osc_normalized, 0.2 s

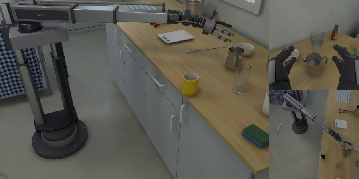R 723 1024 212, 50 80 -33, 85 -53 0, 108, tips 18 -62 147, 18 62 147, -18 62 147, -18 -62 146. Camera 1824 69 792, -78 28 -56, 36 93 -4

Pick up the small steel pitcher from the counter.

[-0.001, 0.000, -0.116, 0.000, 0.000, 0.000, -0.71, 0.000, 0.000, 0.000, 0.000, 0.000, 0.000, 0.000, 0.000, 0.000, 0.000, 0.000, 0.000]
